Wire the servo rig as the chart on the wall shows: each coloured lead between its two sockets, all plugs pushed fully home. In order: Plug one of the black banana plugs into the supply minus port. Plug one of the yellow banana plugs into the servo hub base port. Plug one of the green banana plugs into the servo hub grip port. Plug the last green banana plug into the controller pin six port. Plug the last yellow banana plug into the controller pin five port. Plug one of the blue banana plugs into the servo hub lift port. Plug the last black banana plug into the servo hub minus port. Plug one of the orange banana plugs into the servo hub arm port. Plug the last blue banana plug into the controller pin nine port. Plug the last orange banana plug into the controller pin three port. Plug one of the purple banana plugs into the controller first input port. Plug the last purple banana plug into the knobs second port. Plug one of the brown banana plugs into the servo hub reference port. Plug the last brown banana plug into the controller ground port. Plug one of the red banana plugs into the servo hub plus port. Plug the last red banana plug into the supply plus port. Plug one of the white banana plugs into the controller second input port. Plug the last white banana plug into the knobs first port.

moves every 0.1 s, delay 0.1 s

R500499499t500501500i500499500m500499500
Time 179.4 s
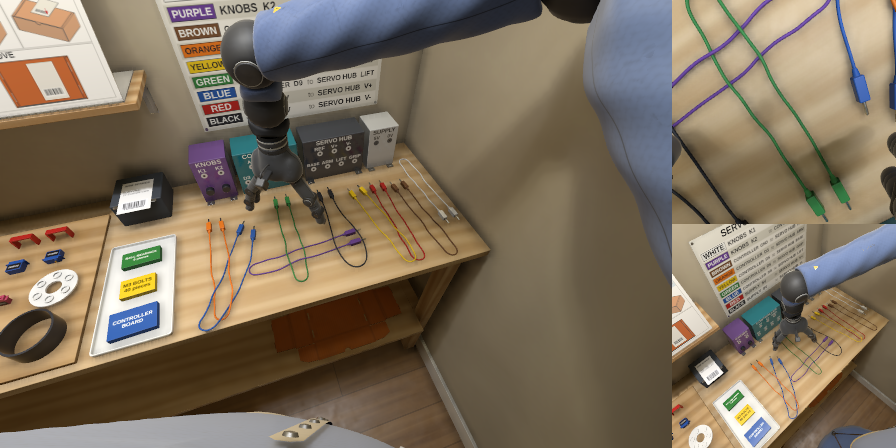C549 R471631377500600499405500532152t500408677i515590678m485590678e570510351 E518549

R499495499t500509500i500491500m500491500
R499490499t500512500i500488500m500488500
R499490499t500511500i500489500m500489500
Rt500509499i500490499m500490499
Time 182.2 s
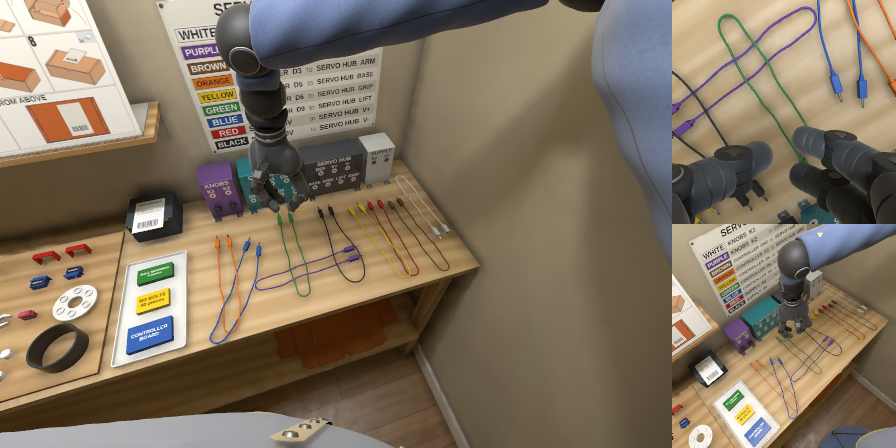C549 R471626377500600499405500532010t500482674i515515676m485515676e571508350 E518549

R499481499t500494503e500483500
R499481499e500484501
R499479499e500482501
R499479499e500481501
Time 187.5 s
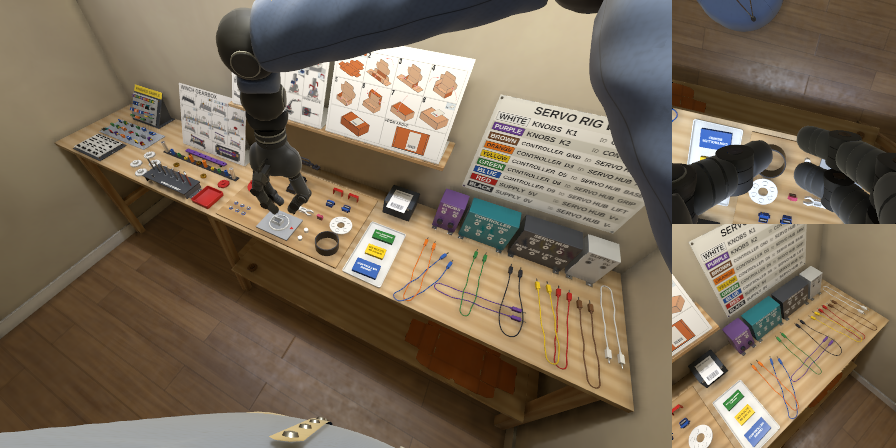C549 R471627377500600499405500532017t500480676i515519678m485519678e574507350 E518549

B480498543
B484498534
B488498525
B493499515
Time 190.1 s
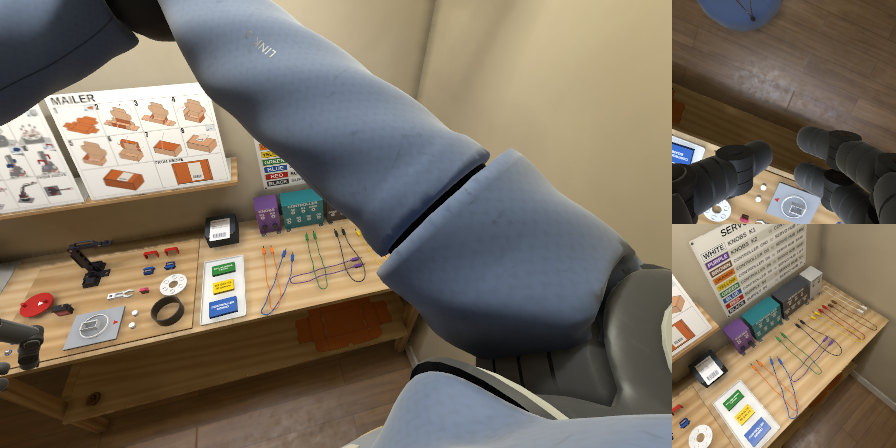C545 R368628295500600499417500445017t500480676i515519678m485519678e451509357 E466545

R507512517497496505500
R513518527495494508500
R519523532494493510500e546521547
R524526533493493512500e555518548
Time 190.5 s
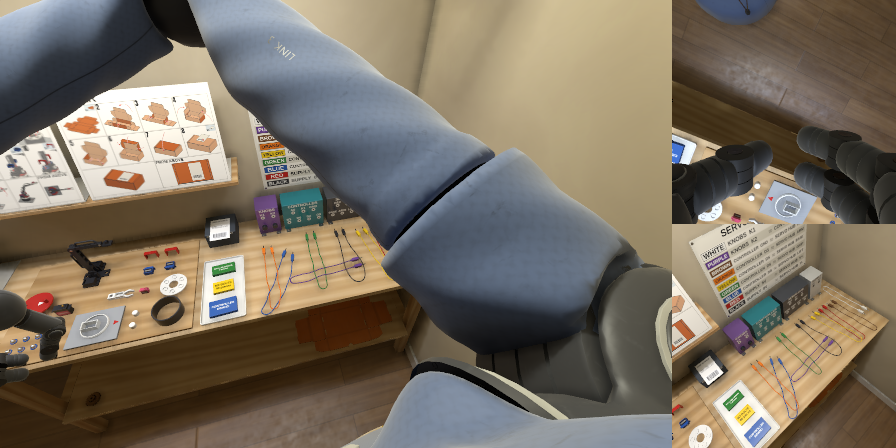C545 R371634302494600495420492440017t500479676i515519678m485519678e460513367 E466545

R527526530493493513500e561527549
R527524526493494515500e568534549
R527524522493496516500
R525521519493497516500
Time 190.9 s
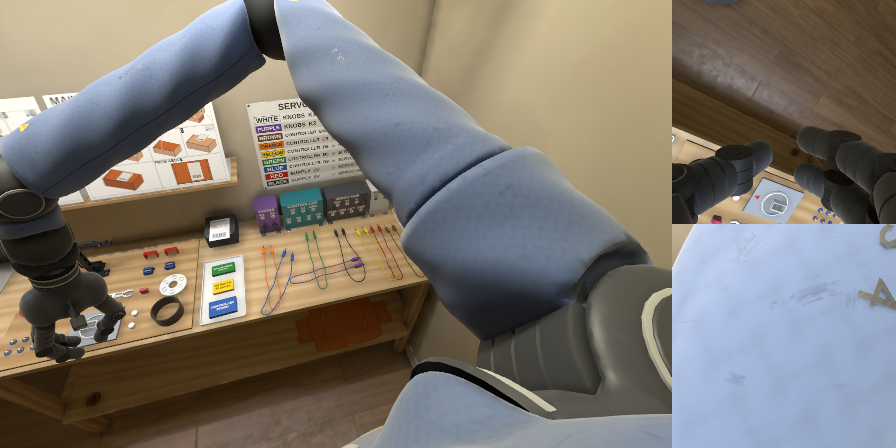C545 R381645315476596484430471434017t500479676i515519678m485519678e485524387 E466545

R521517516493499517500
R514512515494501518500
R507507513495502518500e564543518
R498501513495503518500
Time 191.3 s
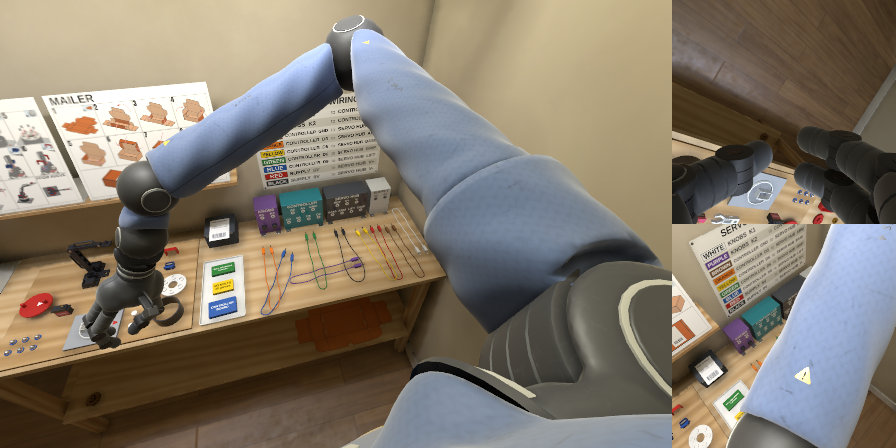C545 R389653323453585475441449437017t500479676i515519678m485519678e514543401 E466545

R489497513496504518500
R482492513497504518500e537536504
R475488513497504518500e527534501
R470484512497505519500e519533499
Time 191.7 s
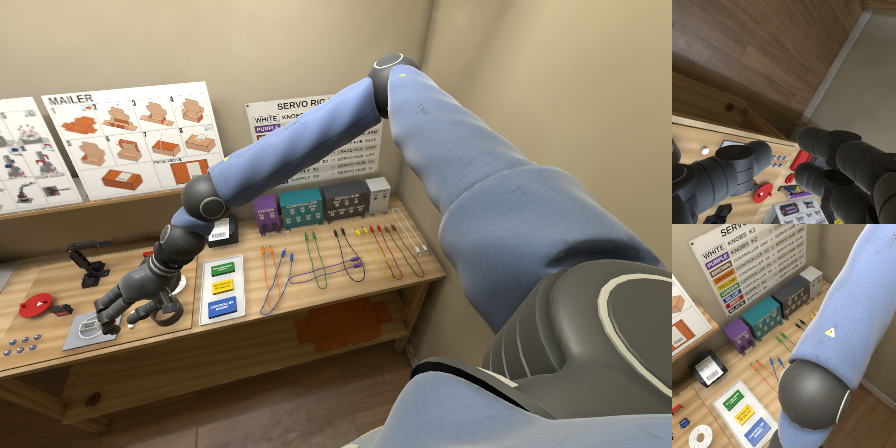C545 R385652329432568473454432443017t500479676i515519678m485519678e533558404 E466545

R467481510498505519500e512536497
R465477505499505519500e505536496
R464475501498505519500e499535495
R465473498498505519500
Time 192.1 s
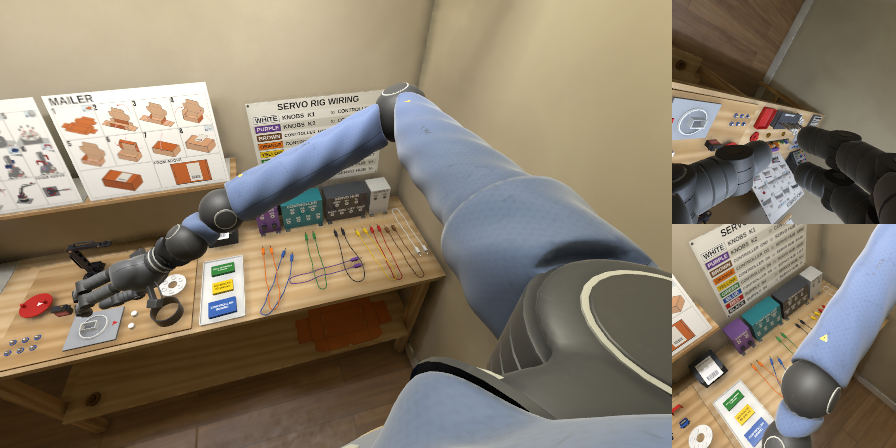C545 R371644334415547477470420448017t500479676i515519678m485519678e536571403 E466545

R467470495498505519500
R471468493498506519500
R475467491497508519500e489539489
R480467490496509518500e487537488
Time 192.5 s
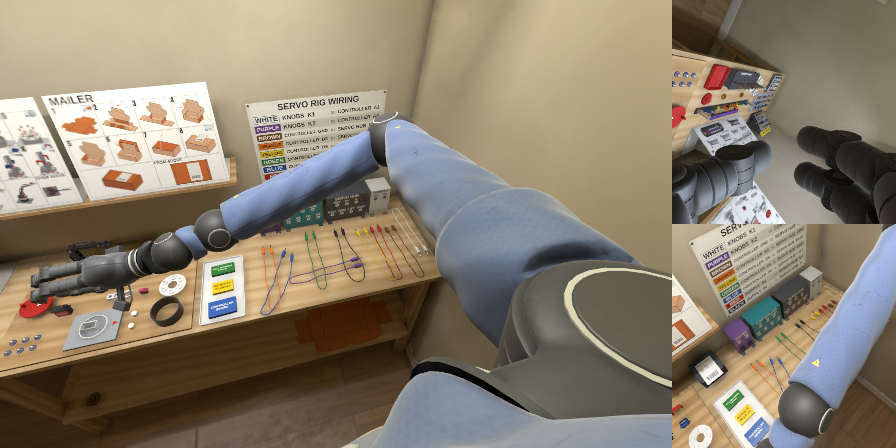C545 R357631334404522483488413452017t500479676i515519678m485519678e533586400 E466545

R485467491496510517500
R491468493495511515500
R498470496494513513500
R504473500493515512500e491539482
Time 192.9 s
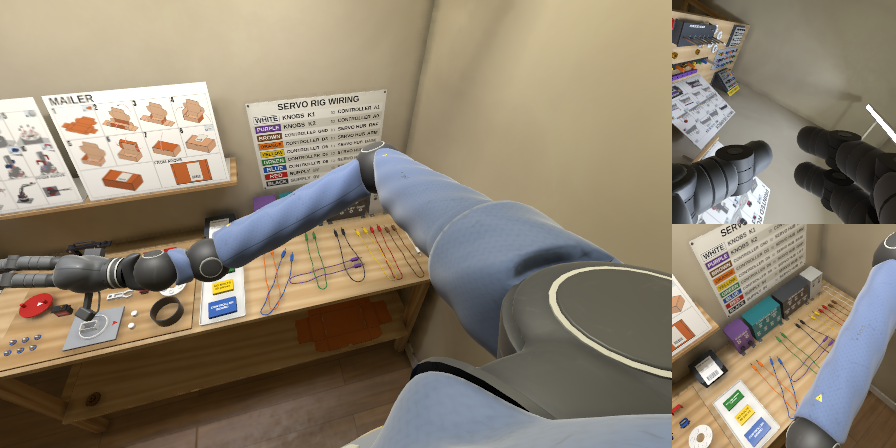C545 R350617332400499496502409458017t500479676i515519678m485519678e527601395 E466545

R509476504492516510500
R514481508492516507500
R519486512492516504500
R524491515491517502500e500531483
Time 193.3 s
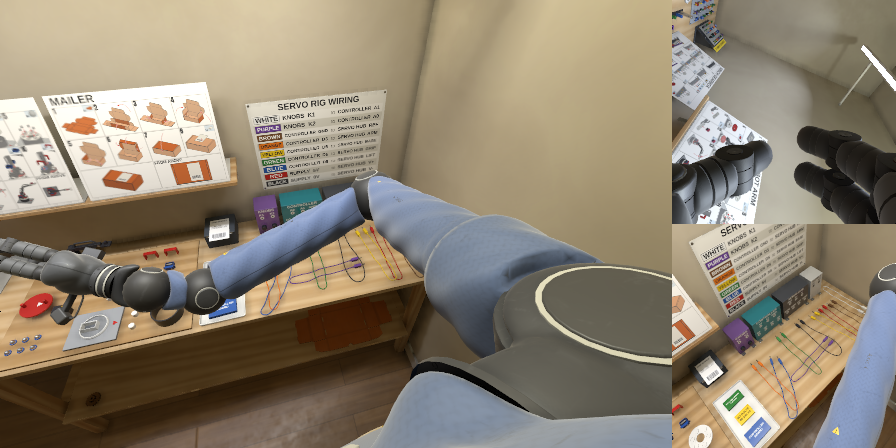C545 R355607336403488519505405468017t500479676i515519678m485519678e525616388 E466545

R527496518490517499500e500529483
R529503520491516496500e503526485
R532507521491515494500e505523486
R535510522491514492500e508519488
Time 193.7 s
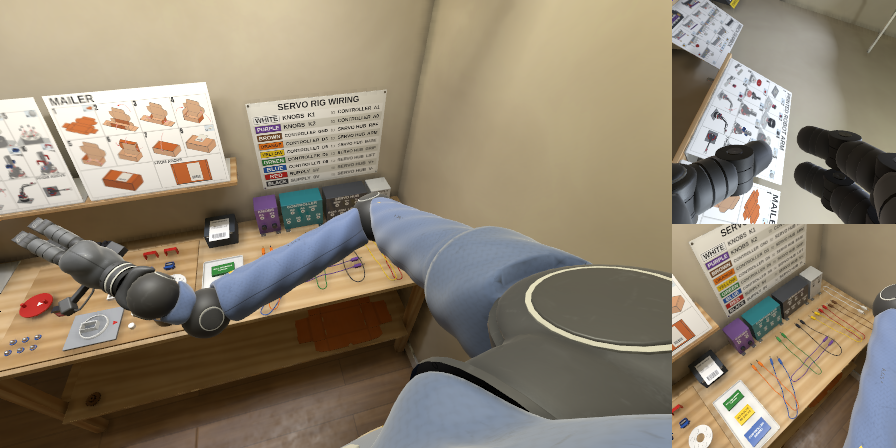C545 R367606345410495542496402481017t500479676i515519678m485519678e527627382 E466545

R536513524491513490500e509515491
R536516525492511488500e512510495
R536517525494510487500e516510496
R535516527495508486500e520507497
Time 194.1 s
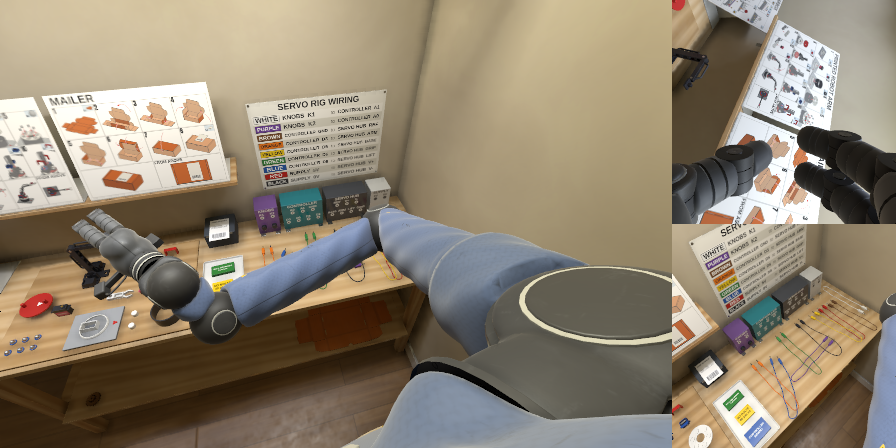C545 R384613357419515557479402496017t500479676i515519678m485519678e533632379 E466545

R533516528496506485500e526497503
R527513525497505486500e531498503
R520508520499503489500e532513491
R515505515500502491500e531530477
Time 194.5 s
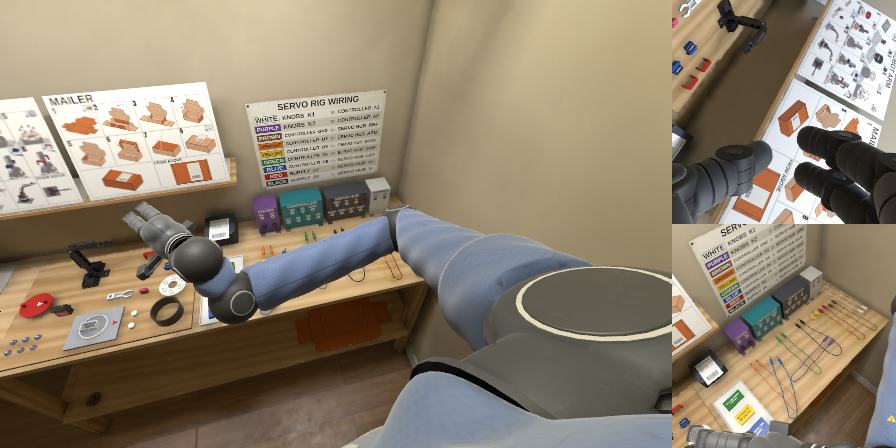C545 R399621370430535562459409504017t500479676i515519678m485519678e545633380 E466545

R513504512500501493500e526544464
R513504511500501494500e517553453
R513505513500501493500e508558444
R513505516501501493500
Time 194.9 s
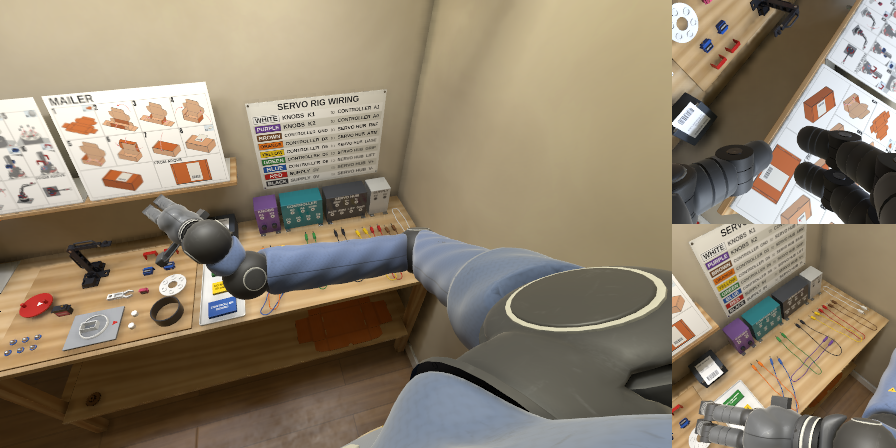C545 R405624378436543563448415506017t500479676i515519678m485519678e555647368 E466545

R511505514501501494500
R506503506
hold
hold
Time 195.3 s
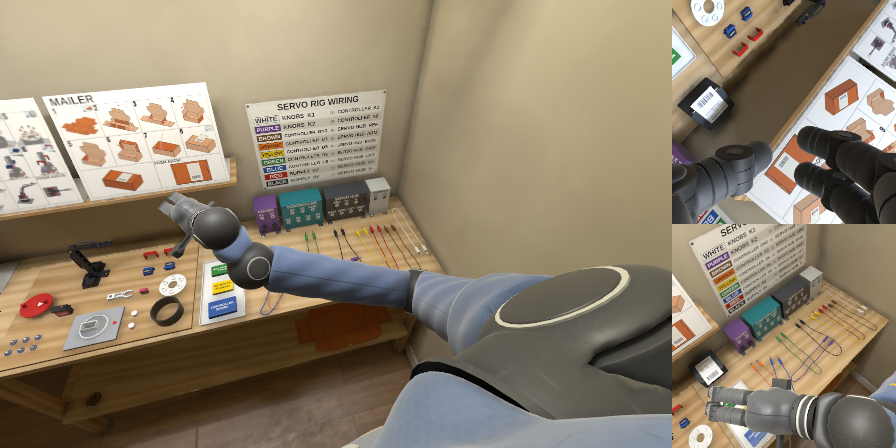C545 R410627384440549563441420506017t500479676i515519678m485519678e554662352 E466545

hold
R499498497
R500498498
R507501510501500495500
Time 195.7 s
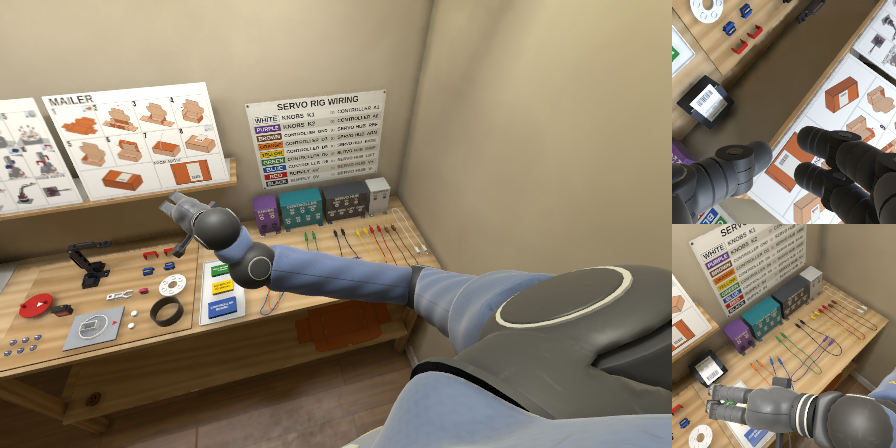C545 R410627384440549564441420506017t500479676i515519678m485519678e556660354 E466545

R515506524501501490500
R520508533501501488500
R523509538501501487500
R524509539501501486500
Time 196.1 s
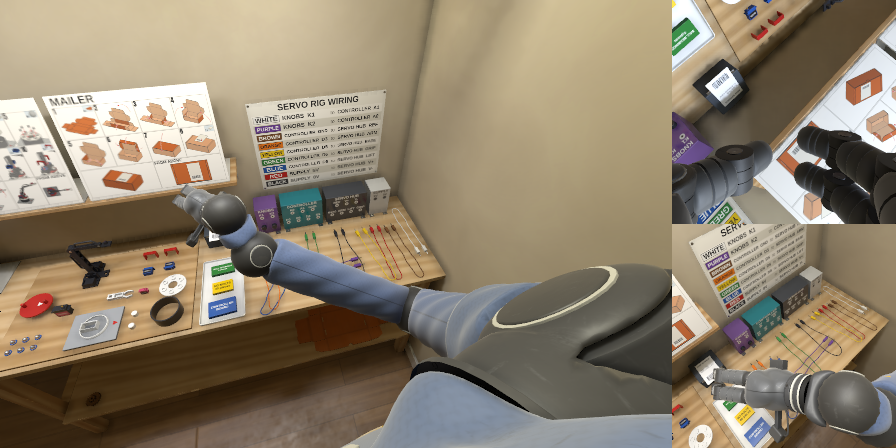C545 R416629395446555564431427505017t500479676i515519678m485519678e551671340 E466545

R524508542501502486500
R525509544501501486500
R527509544500501486500
R527509541499501487500
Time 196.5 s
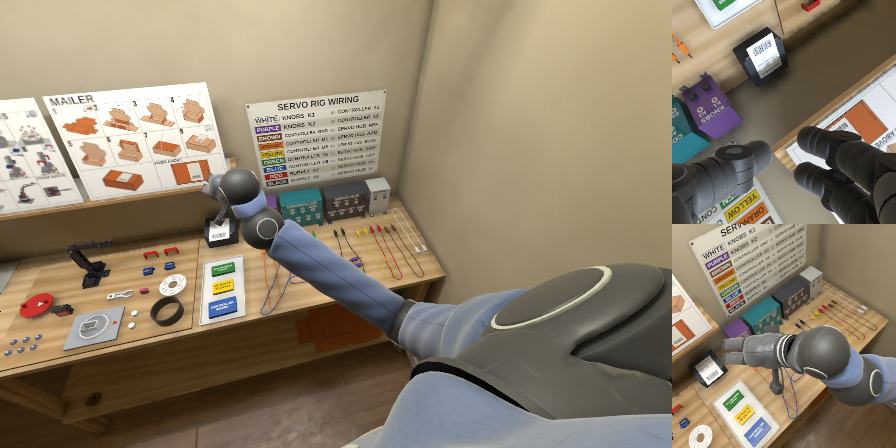C545 R428634414459564565418443505017t500479676i515519678m485519678e546673335 E466545

R527509540499500488500
R528512539498500488500
R529512538497500487500
R531513538497500488500
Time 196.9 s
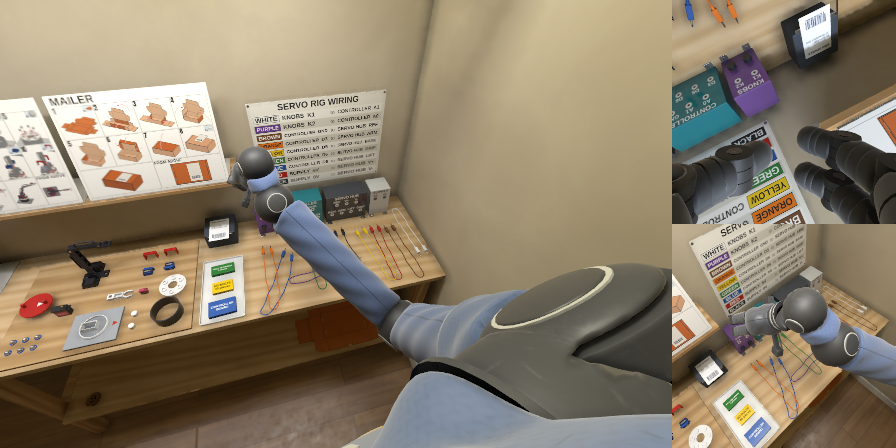C545 R440640432472573563409460506017t500479676i515519678m485519678e542673336 E466545

R531515537496499489500
R531517535495499489500
R532518533494498489500
R533520531493497489500e497493511
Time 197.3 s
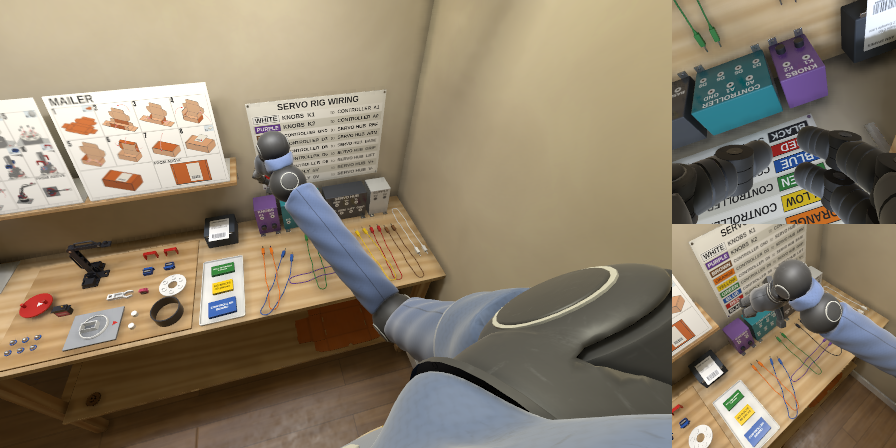C545 R454648449484581557403477506017t500479676i515519678m485519678e539670340 E466545

R533522529493497490500
R534524527492497491500
R534527524491496491500
R534530521490495492500
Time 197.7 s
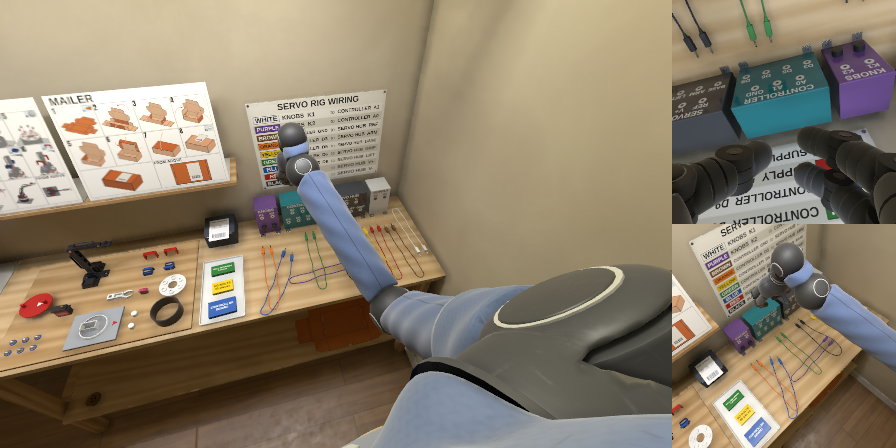C545 R470659463494589546400492502017t500479676i515519678m485519678e537668343 E466545

R533532518489494493500
R531535514489493494500
R530537511488492495500
R528540506487491496500
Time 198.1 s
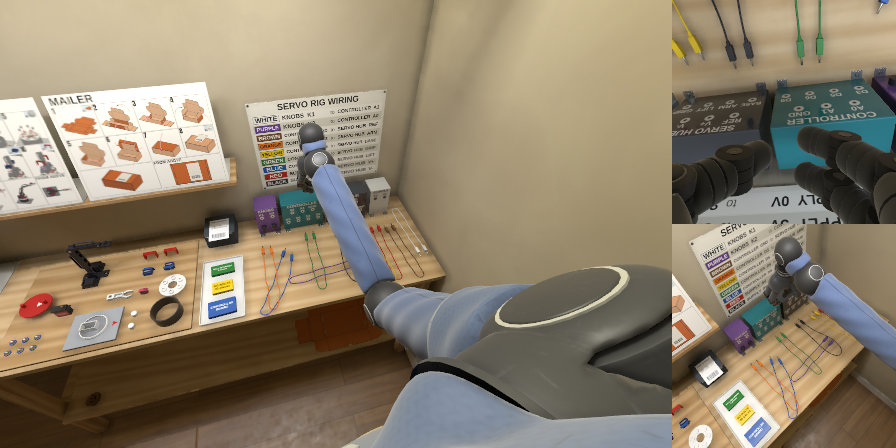C545 R485674472500595530400502493017t500479676i515519678m485519678e534666345 E466545

R525542503487490497500
R521541498488490498500
R517537495489491499500
R511528494492493500500
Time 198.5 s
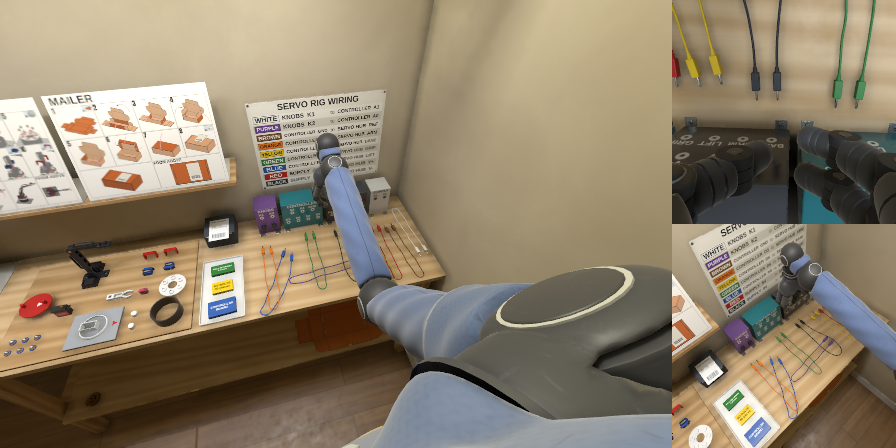C545 R496693473501600510403503477017t500479676i515519678m485519678e530665346 E466545

R506518494495495501500
R503508496497497500500
hold
hold
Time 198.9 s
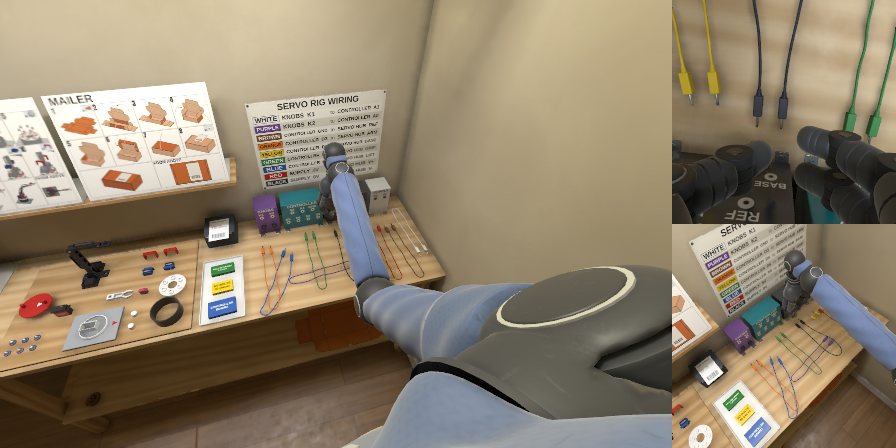C545 R500703471500600500405500469017t500479676i515519678m485519678e528664346 E466545

hold
hold
R499498498
R498497498
hold
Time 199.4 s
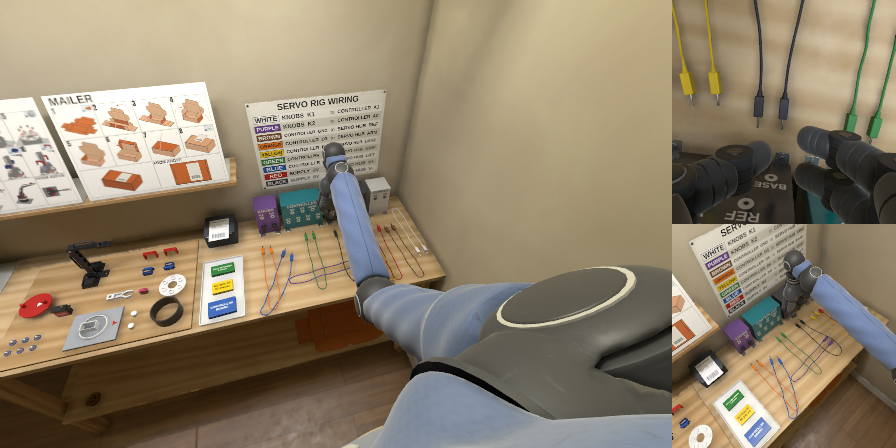C545 R500703471500600500405500469017t500479676i515519678m485519678e528664346 E466545

hold
hold
R501508496
R501520494500499500500
R502529492
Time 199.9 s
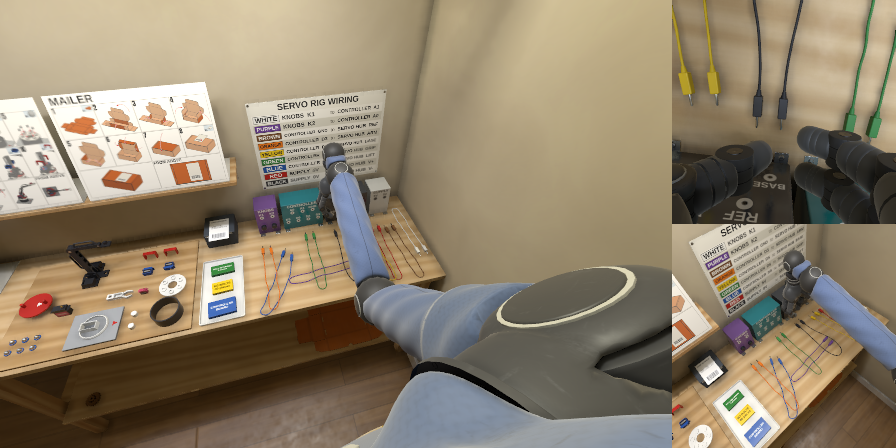C545 R500705471500600500405500469017t500479676i515519678m485519678e528665346 E466545

R503533491501499500500
R502531493501499500500
R501525495
R501522497500499500500
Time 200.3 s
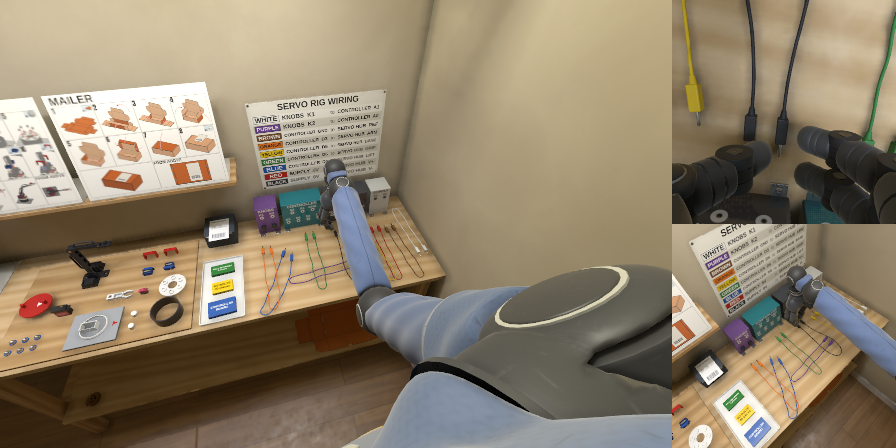C545 R501719468500600500406500467017t500479676i515519678m485519678e529668341 E466545

R500520498
R500516499
R500511499
R500505499
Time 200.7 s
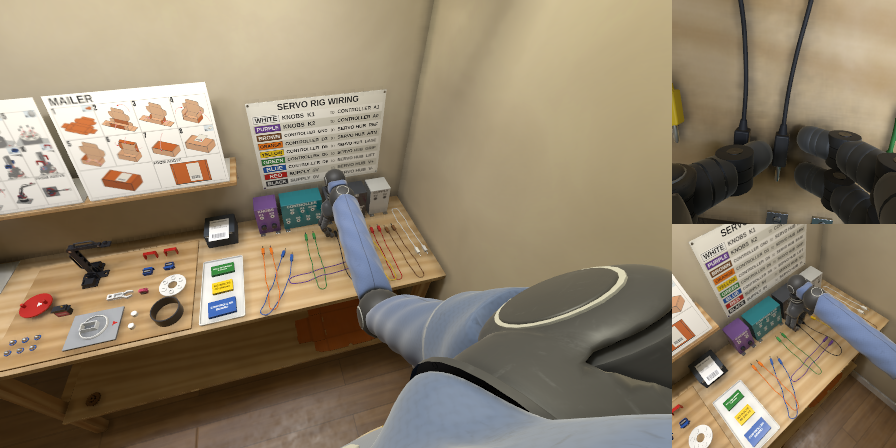C545 R501729467500600499406500466017t500479676i515519678m485519678e530669340 E466545

hold
Rt500499501
Rt500503501i500497501m500497501
Rt500504501i500496501m500496501
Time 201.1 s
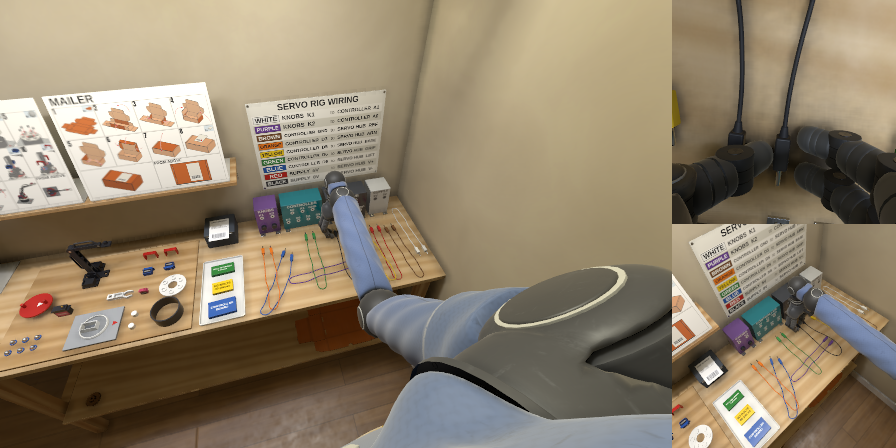C545 R501730468501600500406500466017t500480676i515519678m485519678e530669341 E466545

hold
R500502498500500501500t500506500i500494500m500494500
Rt500506499i500494499m500494499
Rt500502499i500494499m500494499
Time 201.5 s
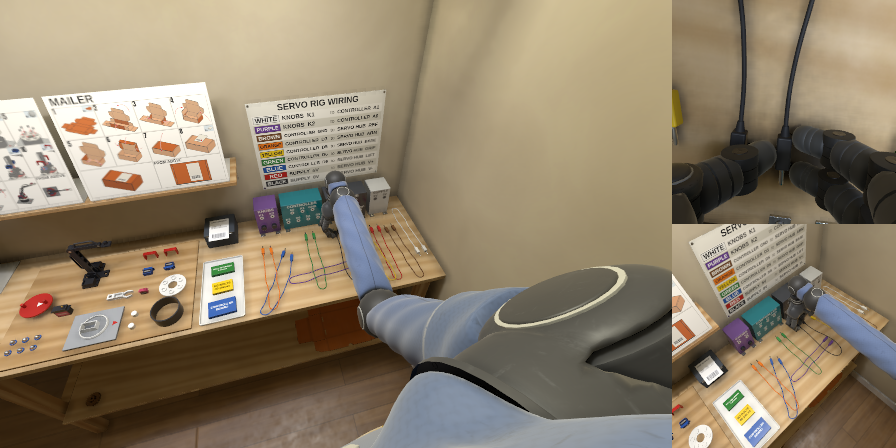C545 R501729468500600500406500467010t500483677i515515679m485515679e530669341 E466545

Rt500504499i500498499m500498499
Rt500507497i500496498m500496498
Rt500511496i500495497m500494497
hold
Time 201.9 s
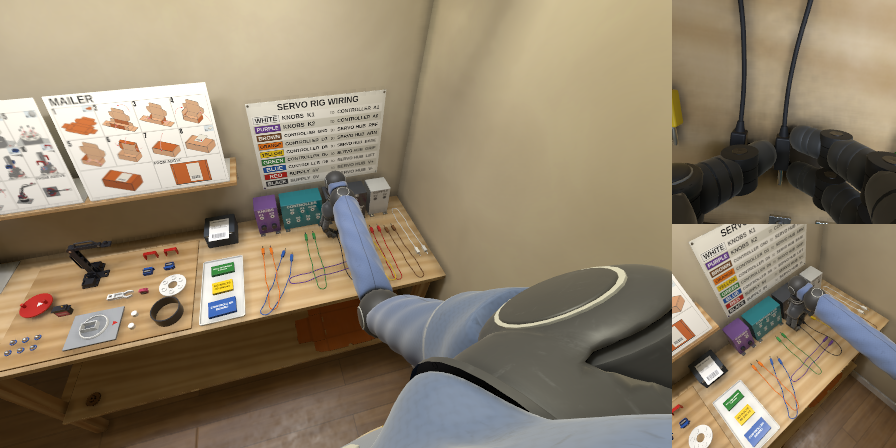C545 R501729468500600500406500467008t500483677i515514678m485513678e530669341 E466545

Ri500494498
Rm500495498
hold
hold
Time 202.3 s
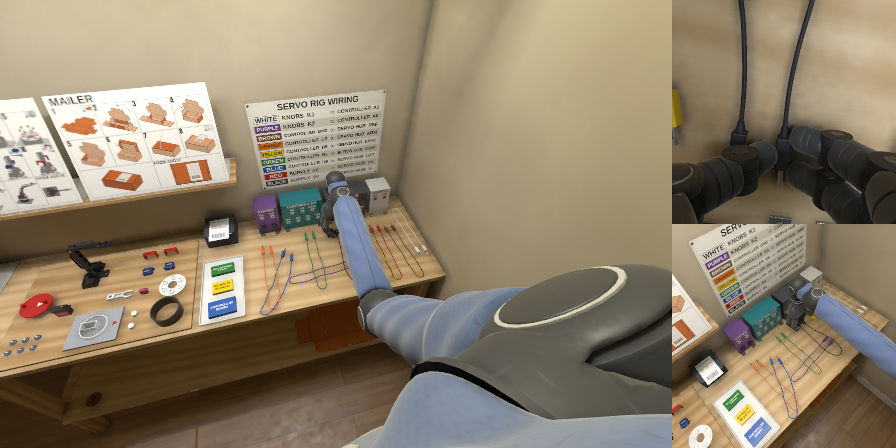C545 R501730468500600500406500467007t500483677i515514678m485513678e530669341 E466545

R499491498
R502480498
R511469501
R520464503
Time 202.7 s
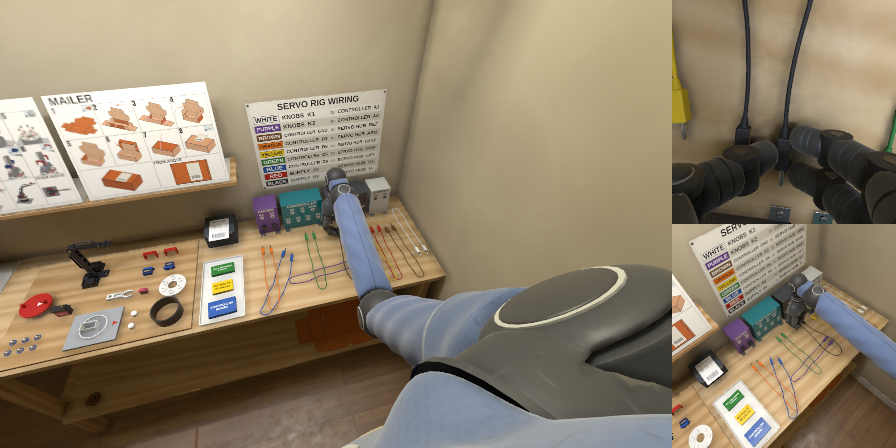C545 R502724468500600500406500466007t500484677i515514678m485514678e530669340 E466545

R526463506
R530466508
R537476511
R545487514500501499500
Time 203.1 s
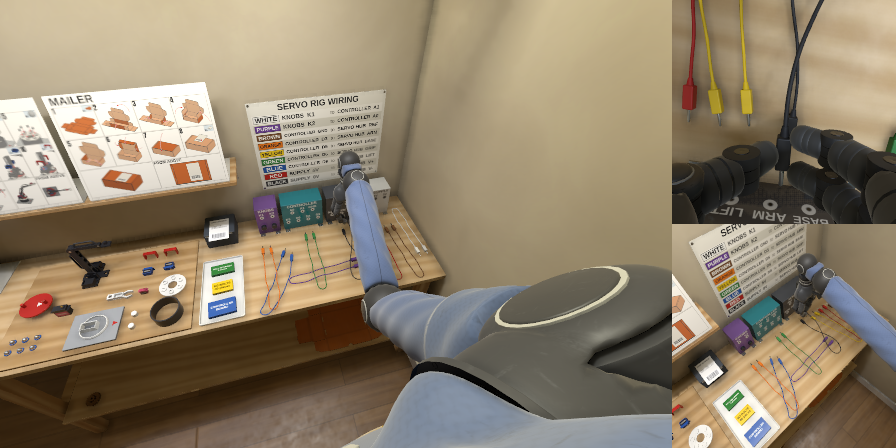C545 R515710471499600500406499466007t500484677i515514678m485514678e533667343 E466545

R549494517
R549497517500501500500
R549497517
R548497517
